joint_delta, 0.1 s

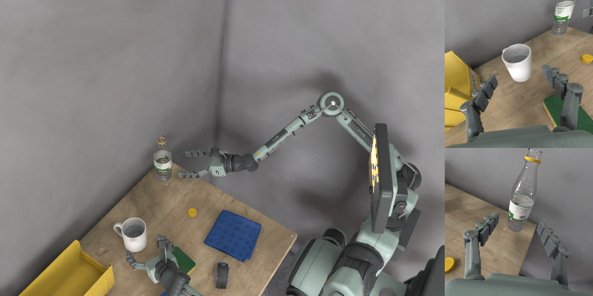R joints 116 7 -128 89 27 -41 -67, 758 97 103, 88 32 -34, 34 -94 0, 86. L joints -26 104 15 94 144 -21 133, 665 439 96, 81 -36 -47, -40 -91 0, 98. Torso joints 249. Camera 139 961 1402, 32 -58 -75, -84 -55 7

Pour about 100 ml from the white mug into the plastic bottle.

R500499500497502502499500 L496501503500501501498500
